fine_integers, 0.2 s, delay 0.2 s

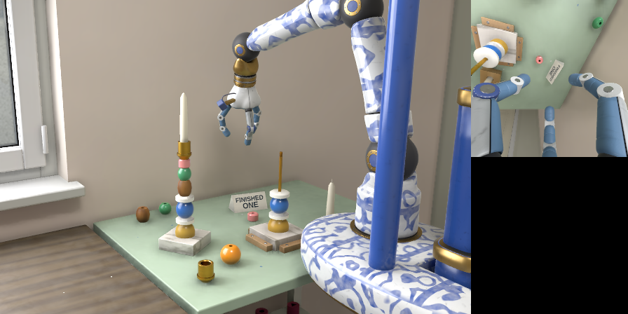R 522 76 276, 21 -12 -97, 94 -26 24, 69, tips 0 -42 146, 37 21 146, -37 21 146. Base. Camera -719 966 613, 79 -55 -26, -57 -82 1
52171,7613,27568,23231,17560,1445,6863,0,-4235,14611,3672,2081,14605,-3660,2137,14614,0,0,0

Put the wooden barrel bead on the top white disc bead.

59809,12345,22874,21235,20440,1896,6897,0,-4260,14615,3707,2088,14610,-3689,2160,14618,-9,-6,0
